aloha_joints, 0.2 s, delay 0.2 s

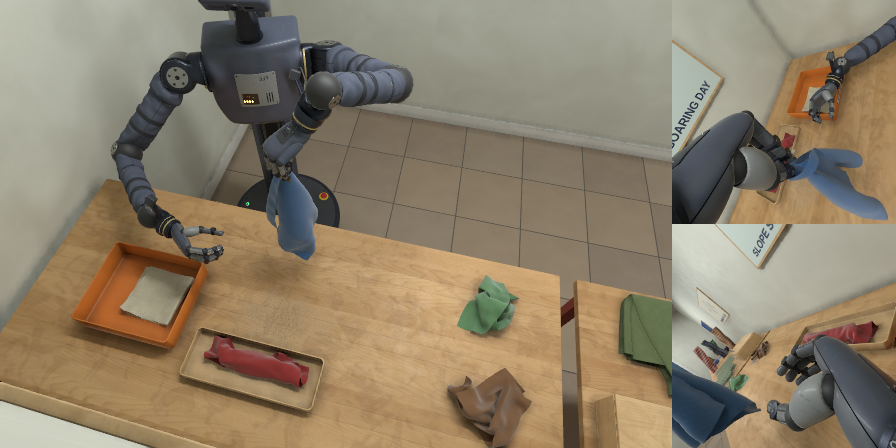R joints 23 47 -28 99 117 -30 21, 566 -142 190, 0 99 -12, 100 0 0, 33, tips 15 23 124, 21 70 125, 4 70 125, -12 71 122, -27 73 109. L joints 112 30 -75 74 115 -84 -16, 552 72 457, 0 -1 -100, -36 93 -1, 0, tips 13 -39 125, 21 -50 125, 5 -46 124, -12 -46 122, -28 -49 110. Torso joints 679. Base. Camera 1196 131 1219, -53 5 -85, 11 99 -1
[1.958, 0.516, -1.314, 1.292, 1.999, -1.459, -0.276, 0.00, 0.013, -0.039, 0.125, 0.021, -0.050, 0.125, 0.005, -0.046, 0.124, -0.012, -0.046, 0.122, -0.028, -0.049, 0.110, 0.400, 0.813, -0.489, 1.729, 2.036, -0.522, 0.365, 0.34, 0.015, 0.023, 0.124, 0.021, 0.070, 0.125, 0.004, 0.070, 0.125, -0.012, 0.071, 0.122, -0.027, 0.073, 0.109, 0.679, 0.000, 0.000, 0.000]

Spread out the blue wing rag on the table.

[1.943, 0.501, -1.292, 1.267, 2.025, -1.488, -0.352, 0.00, 0.016, -0.057, 0.119, 0.020, -0.039, 0.122, 0.005, -0.045, 0.124, -0.012, -0.046, 0.122, -0.028, -0.050, 0.110, 0.433, 0.781, -0.491, 1.689, 2.060, -0.603, 0.330, 0.25, 0.016, 0.031, 0.123, 0.021, 0.068, 0.125, 0.004, 0.068, 0.125, -0.012, 0.069, 0.122, -0.027, 0.071, 0.109, 0.679, 0.000, 0.000, 0.001]
